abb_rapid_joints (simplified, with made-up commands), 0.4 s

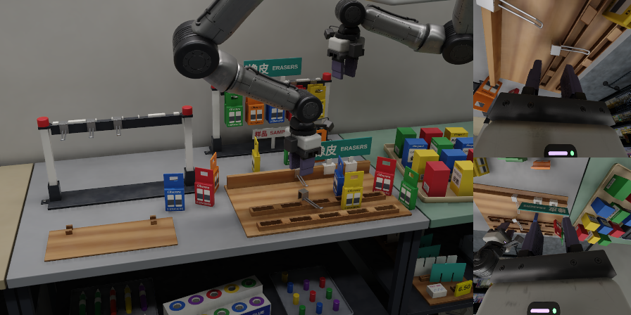R joints 19 25 -55 121 31 -108 60, 321 -91 1158, 0 1 -100, 7 -100 0, 36. L joints 36 34 -113 106 24 -64 11, 183 138 964, -1 -1 -100, -100 -3 1, 35. Torso joints 720. Base. Camera -835 868 1583, 80 -42 -43, -46 -89 0
T_ROB_R: MoveAbsJ [18.6,25.0,-54.9,121.1,31.1,-108.3,59.9], v10, fine, tool0;
T_ROB_R: g_MoveTo 36.3;
T_ROB_L: MoveAbsJ [35.5,33.9,-113.0,105.9,23.9,-63.6,11.3], v10, fine, tool0;
T_ROB_L: g_MoveTo 35.4;
Set_torso [720.0];
Set_base [0.0,0.0,0.0];

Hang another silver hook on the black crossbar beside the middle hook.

T_ROB_R: MoveAbsJ [18.5,25.0,-54.9,121.1,31.1,-108.2,59.9], v10, fine, tool0;
T_ROB_L: MoveAbsJ [31.8,30.0,-112.5,96.3,22.7,-58.8,10.9], v150, fine, tool0;
Set_base [0.0,0.1,0.0];
